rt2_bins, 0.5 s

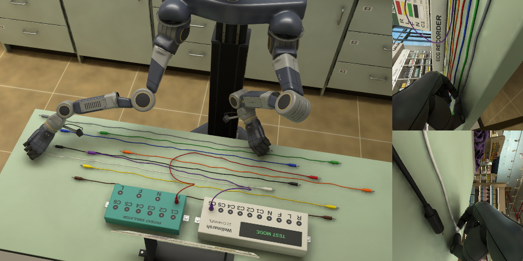R 519 -711 2, 4 -71 -70, 100 0 6, 0, tips 17 36 106, 18 59 108, 6 43 74, -10 40 66, -21 40 59. L 340 215 2, 5 70 -71, -100 1 -6, 1, tips 17 -35 106, 18 -58 108, 7 -43 74, -10 -40 67, -22 -39 60. Base. Camera 1362 103 1427, -60 -10 -80, -18 98 1

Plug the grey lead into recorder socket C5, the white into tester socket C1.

0 128 128 132 128 128 128 255 130 141 118 131 116 119 128 128 124 128 128 125 128 128 126 128 128 131 128 128 128 255 130 115 119 131 141 118 128 128 124 128 128 124 129 128 124 128 128 128
